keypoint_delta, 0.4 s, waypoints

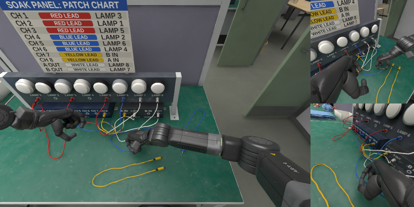R -114 642 299, -32 91 -26, -64 0 77, 0, tips 19 39 108, 19 50 109, 7 45 62, -10 43 56, -22 42 51. L -275 456 279, 46 87 -21, -31 -6 -95, 13, tips 18 -27 107, 17 -66 108, 7 -44 75, -10 -40 66, -22 -39 59. Base. Head 0 47. Camera 1485, 0 73 68, 100 0 0

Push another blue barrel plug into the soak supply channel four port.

R502500500499500500499500500t500511493i502489492m500500500r500500500l500500500 L502500500499499497501500505t500500500i500500500m500500500r500500501l500500500 B499509500
